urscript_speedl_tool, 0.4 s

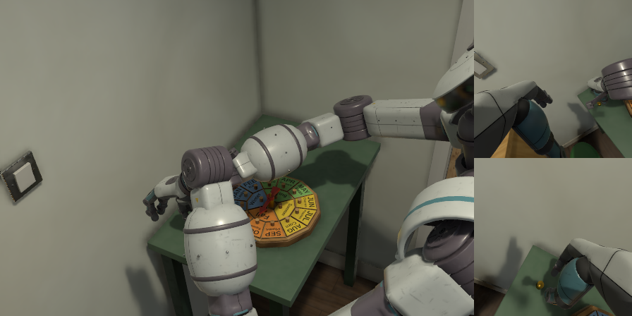R -213 1134 1134, 0 100 0, -80 0 60, 15, tips 21 33 153, 23 83 155, 9 54 93. L -203 891 905, 0 100 0, 87 0 -50, 119, tips 21 14 152, 30 -130 154, 6 -130 154. Base. Camera 1205, -5 62 79, 100 8 0

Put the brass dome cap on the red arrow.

speedl(in_tool([0.023, 0.012, 0.064, 0.01, -0.01, -0.01]), a=5) # right
rq_move(223) # right
set_thumb([0.000, 0.000, 0.000]) # right
set_index([0.000, 0.000, 0.000]) # right
set_middle([0.000, 0.000, 0.000]) # right
speedl(in_tool([0.000, 0.000, 0.000, 0.00, 0.00, 0.00]), a=5) # left
rq_move(0) # left
set_thumb([0.000, 0.000, 0.000]) # left
set_index([0.000, 0.000, 0.000]) # left
set_middle([0.000, 0.000, 0.000]) # left
set_base([0.000, 0.000, 0.000])
